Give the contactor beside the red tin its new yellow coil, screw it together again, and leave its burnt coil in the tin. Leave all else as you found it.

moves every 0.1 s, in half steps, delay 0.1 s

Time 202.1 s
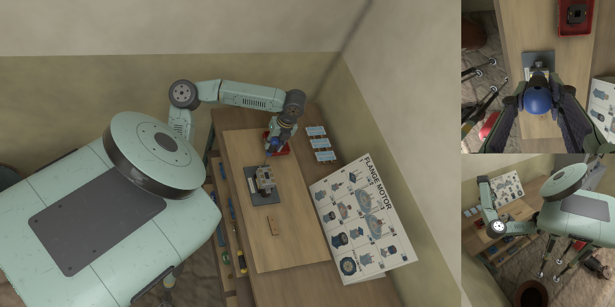C556 R591772439500600500599500515031e505735454

R501508502498546501500
R503504501500594500500e516532517
R505504502500614500500
R505504502498620501500
R504504500498624501500e512520508
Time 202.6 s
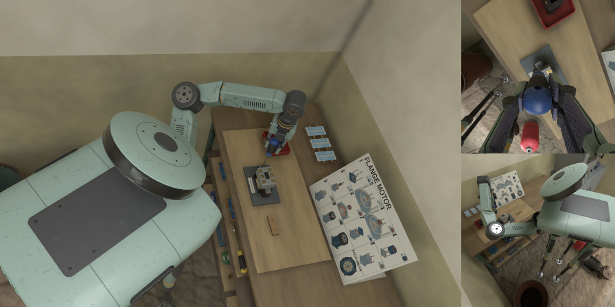C556 R591773440500600500592500460031e508741457

R504504498498622501500e503508503
R504504498500622500500e503504501
R504504498498620501500e501494497
R503504497498620501500e502498499
R502504495500624500500e503502501
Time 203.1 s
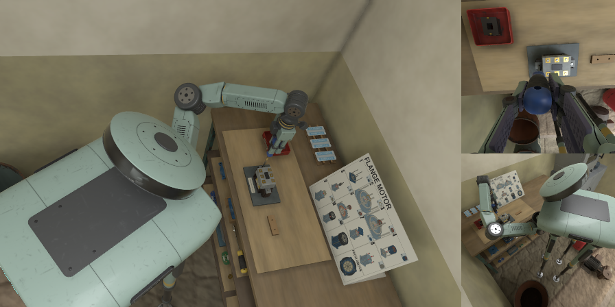C556 R592773439500600500505500400031e510744458

R502504495500622500500e505504502
R502504495498622501500e505506502
R500504496498622501500e500502500
R498504496498620501500e498502501
R498504496500620500500e498502501
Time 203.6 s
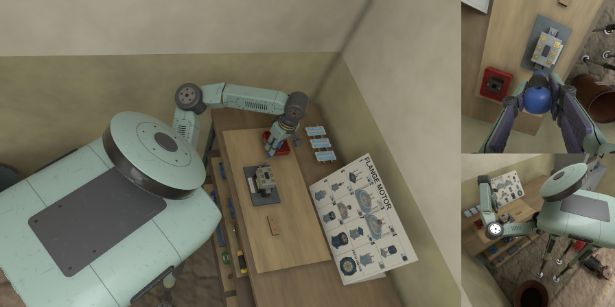C556 R592773438500600500412500453031e510744458

R498504496500618500500e498500501
R497504497500622500500e498502501
R496504500498622501500e496500500
R496504500498622501500e496504502
R496504500500622500500e500510504
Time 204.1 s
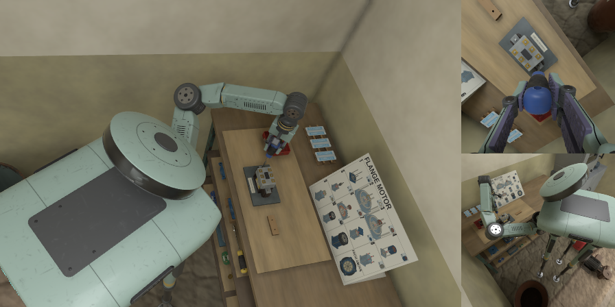C556 R591773438500600500418500558031e509744458

R496504502500622500500e499506503
R499504503499612503500e501506502
R499504503500574500500
R500504500500528500500
hold
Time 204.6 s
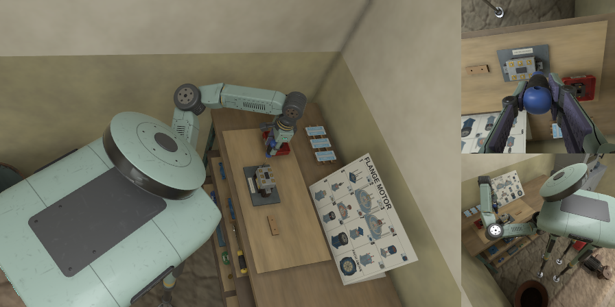C556 R591773438500600500491500600031e509746459

hold
R500498500
R500490500500494500500
R501490497500452500500
R503494497500406500500
R504498498500386500500e479446476
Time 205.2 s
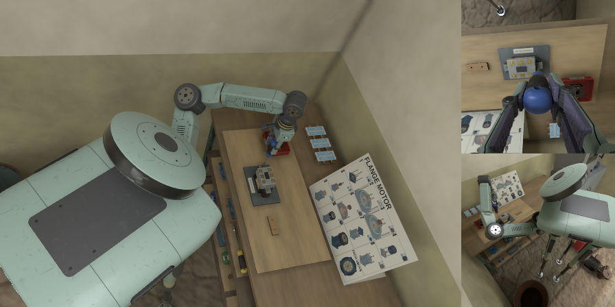C556 R591772438500600500477500597031e509744458

R504500500500382500500
R504500500500380500500e492474486
R503500501499382498500e503504501
R503500503499384498500e503506503
R503498503500380500500e502498499
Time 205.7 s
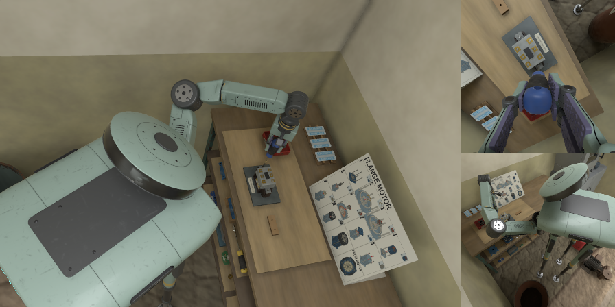C556 R592772437500600500406500535031e506735454

R503498503500382500500e504500500
R502500504500380500500e503504503
R502500504500382500500e500500500
R502500504500384500500e499498498
R500500504500382500500e501504502
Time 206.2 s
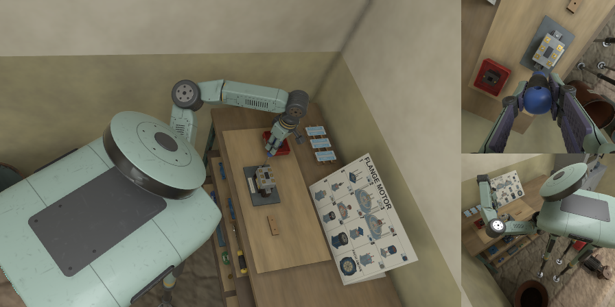C556 R593771439500600500436500423031e507735454

R497500503500382500500e498502501
R497500503500382500500e496500500
R496500502500380500500e499504503
R496500502500380500500e495496498
R494500502500380500500e494494496
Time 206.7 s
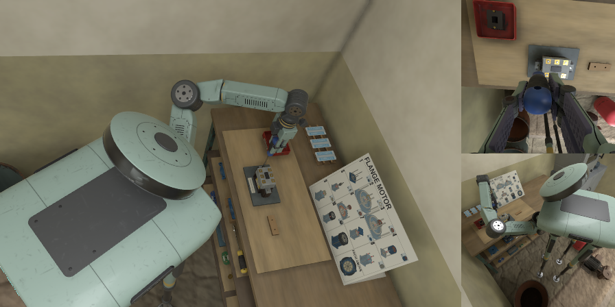C556 R592771439500600500539500408031e506736454

R494498501500382500500e496500500
R496498500500380500500e496500500
R497502499500382500500e497496499
R497504497500390500500e500506504
R497508499500430500500e501514508
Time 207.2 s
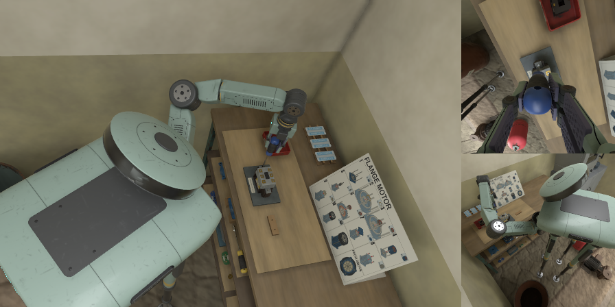C556 R591772440500600500600500495031e505735454

R500510500498484501500e503516507
R502508499500546500500e512526512
R503504501500594500500e515530515
R505504502498616501500
R505504502498620501500e518536516
